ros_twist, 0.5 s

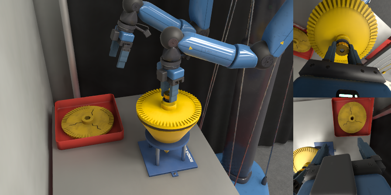R 392 -385 359, 29 -16 -95, -48 -88 0, 94. L 394 -122 299, 0 0 -100, 26 97 0, 37. Base. Camera 1176 433 941, -63 -53 -56, -65 76 0

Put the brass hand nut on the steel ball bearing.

right_twist: {linear: {x: 0.000, y: 0.000, z: 0.000}, angular: {x: 0.00, y: 0.00, z: 0.00}}
right_gripper: {position: 0.094}
left_twist: {linear: {x: -0.001, y: 0.001, z: 0.000}, angular: {x: 0.00, y: 0.00, z: -1.95}}
left_gripper: {position: 0.028}
cmd_vel: {linear: {x: 0.000, y: 0.000}, angular: {z: 0.000}}
